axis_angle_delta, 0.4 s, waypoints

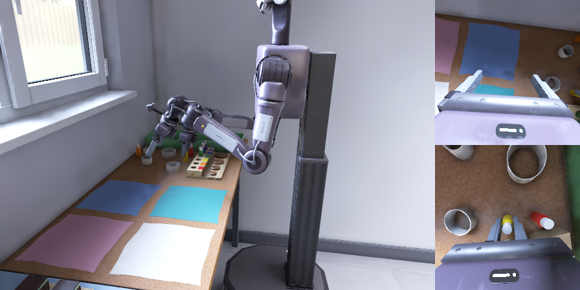R 487 -152 46, 20 -5 -98, -22 -98 0, 25. L 528 171 185, 50 -1 -87, 0 -100 1, 110. Base. Camera 109 1301 606, 14 -94 -33, -99 -15 1

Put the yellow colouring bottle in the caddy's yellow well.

right position: -0.2 0.6 4.2; rotation: 0.97 0.10 -0.21 0.1; gripper: 2.2
left position: 0.0 0.0 0.0
